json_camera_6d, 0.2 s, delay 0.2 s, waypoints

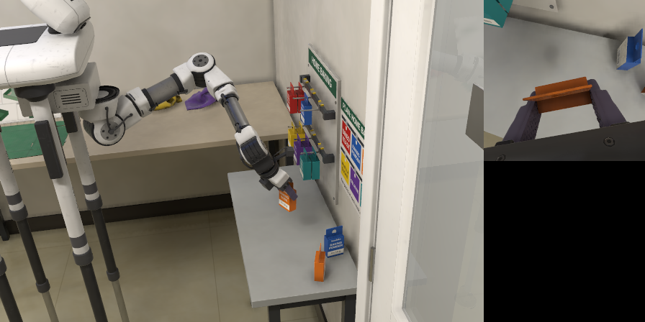R 144 99 1663, 49 58 65, 56 37 -74, 55. Base. Camera 1093, -7 -87 -48
{"arm": {"position": [0.144, 0.099, 1.663], "rotation": [0.668, -0.731, 0.142, 0.560, 0.367, -0.743], "gripper": 0.055}, "base": [0.000, 0.000, 0.000]}

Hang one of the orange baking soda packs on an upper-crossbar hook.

{"arm": {"position": [0.157, 0.005, 1.692], "rotation": [0.747, -0.665, 0.015, 0.390, 0.419, -0.820], "gripper": 0.053}, "base": [0.000, 0.000, 0.001]}
